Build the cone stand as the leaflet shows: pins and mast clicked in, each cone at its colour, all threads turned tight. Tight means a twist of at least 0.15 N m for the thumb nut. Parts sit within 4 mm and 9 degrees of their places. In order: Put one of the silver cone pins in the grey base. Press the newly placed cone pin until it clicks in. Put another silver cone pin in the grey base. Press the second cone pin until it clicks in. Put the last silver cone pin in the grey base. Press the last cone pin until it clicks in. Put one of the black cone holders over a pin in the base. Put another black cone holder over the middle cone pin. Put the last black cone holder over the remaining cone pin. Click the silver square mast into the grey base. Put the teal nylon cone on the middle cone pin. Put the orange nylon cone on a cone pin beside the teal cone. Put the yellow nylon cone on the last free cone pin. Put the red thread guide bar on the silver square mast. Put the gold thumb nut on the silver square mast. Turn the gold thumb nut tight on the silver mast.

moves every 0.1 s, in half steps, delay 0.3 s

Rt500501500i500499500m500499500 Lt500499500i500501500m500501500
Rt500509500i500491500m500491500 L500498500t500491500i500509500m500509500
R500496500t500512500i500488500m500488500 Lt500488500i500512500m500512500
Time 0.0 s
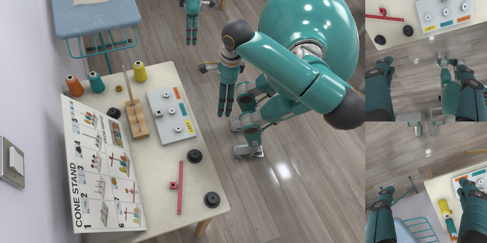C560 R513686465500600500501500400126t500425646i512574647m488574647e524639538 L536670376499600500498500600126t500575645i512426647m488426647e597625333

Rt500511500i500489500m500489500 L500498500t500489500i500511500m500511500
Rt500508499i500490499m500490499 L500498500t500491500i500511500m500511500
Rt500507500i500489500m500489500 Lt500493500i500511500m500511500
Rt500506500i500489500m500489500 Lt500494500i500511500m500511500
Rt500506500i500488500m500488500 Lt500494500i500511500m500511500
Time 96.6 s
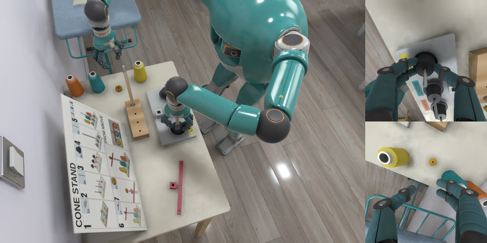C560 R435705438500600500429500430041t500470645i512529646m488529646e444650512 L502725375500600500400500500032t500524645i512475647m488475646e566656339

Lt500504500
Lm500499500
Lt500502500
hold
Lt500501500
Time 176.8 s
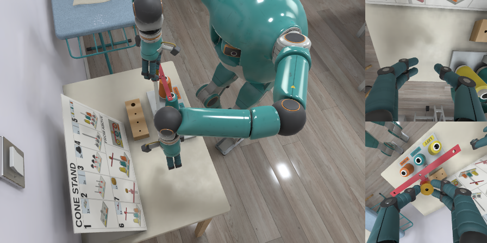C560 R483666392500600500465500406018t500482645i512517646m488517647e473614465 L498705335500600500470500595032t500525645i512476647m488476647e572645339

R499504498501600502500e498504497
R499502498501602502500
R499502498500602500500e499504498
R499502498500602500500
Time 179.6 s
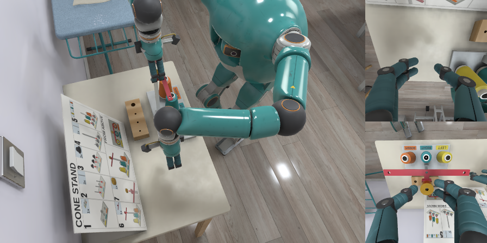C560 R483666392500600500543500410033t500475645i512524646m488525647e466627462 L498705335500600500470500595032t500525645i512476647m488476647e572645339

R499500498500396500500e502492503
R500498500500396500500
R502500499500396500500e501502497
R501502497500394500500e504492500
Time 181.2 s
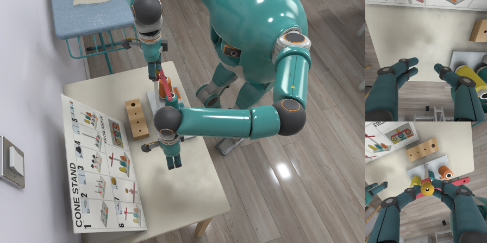C560 R483666391500600500500500600021t500481646i512520647m488520647e465632459 L498705335500600500470500595032t500525645i512476647m488476647e572645339

R500500500500536500500t500508497i500494498m500492498
R500500500500566500500m500492498e504482507
R500500500500594500500t500508497e509466514
R498500501500606500500
R498500501500608500500e505480508
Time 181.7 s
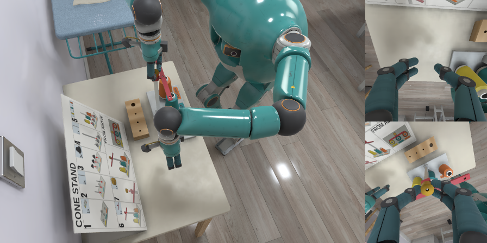C560 R483666391500600500514500599019t500482645i512518646m488518647e465632459 L498705335500600500470500595032t500525645i512476647m488476647e572645339

R500500500500610500500t500509496
R500500500500610500500i500494498m500491497e507482507
R500500500500608500500t500510496
R501500502501608502500e508480509
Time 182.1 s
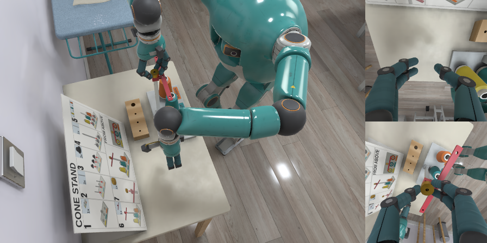C560 R482666391500600500578500562019t500482645i512518646m488518647e467626462 L498705335500600500470500595032t500525645i512476647m488476647e572645339

R501500502500608500500
R501500502500610500500i500493498
R500500500500610500500t500511496m500491497
R502500499501610502500
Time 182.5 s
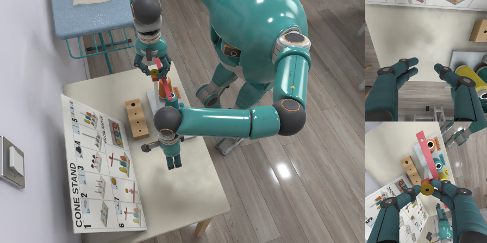C560 R482666392500600500599500485019t500482645i512518646m488518647e468622463 L498705335500600500470500595032t500525645i512476647m488476647e572645339

R502500499501608502500e513480506
R502500499500608500500t500512496i500493498m500490497
R500500500500610500500
R500502500500610500500e517478504
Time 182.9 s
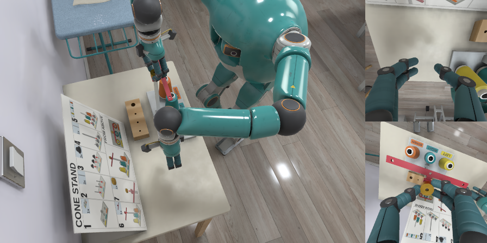C560 R483666392500600500555500416019t500482645i512518646m488518647e470620464 L498705335500600500470500595032t500525645i512476647m488476647e572645339

R502500499501608502500
R502500499501608502500e504496500
R501502497498610501500
R499502498498608501500e497504499
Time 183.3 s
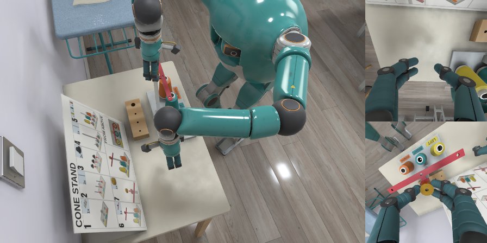C560 R483666392500600500475500403018t500482645i512517646m488517646e473615465 L498705335500600500470500595032t500525645i512476647m488476647e572645339

R499500498500608500500
R499502498500610500500e499502498
R499502498500610500500
R499502498500610500500t500510496i500495498m500493498e502498499
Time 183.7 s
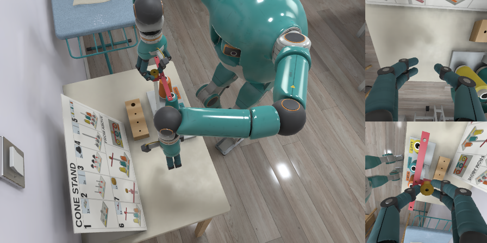C560 R483666392500600500408500462018t500482645i512517646m488517647e474614465 L498705335500600500470500595032t500525645i512476647m488476647e572645339

R499502498501608502500t500503499i500498499m500498499
R499502498500600500500t500499500i500501500m500501500
R499500498500556500500t500498500i500502500m500502500
R500500500500502500500t500497500i500503500m500503500
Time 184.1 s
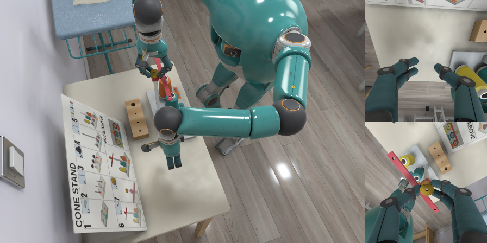C560 R483666392500600500406500533018t500482645i512517646m488517647e474614465 L498705335500600500470500595032t500525645i512476647m488476647e572645339

R500502500500450500500t500496500i500504500m500504500
R500500500500414500500t500495500i500505500m500505500e487516499
R499500503500400500500
R499500503500396500500e487516499
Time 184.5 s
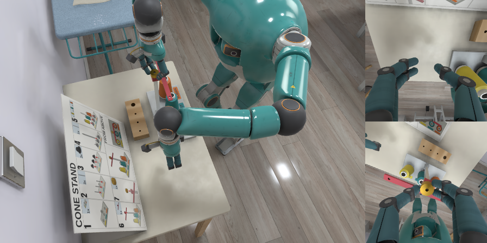C560 R483666391500600500427500569023t500479645i512520646m488520647e475613465 L498705335500600500470500595032t500525645i512476647m488476647e572645339

R501500502499396498500i500501501
R501500502502398499500
R500500500500398500500e491514496
R500500500500398500500
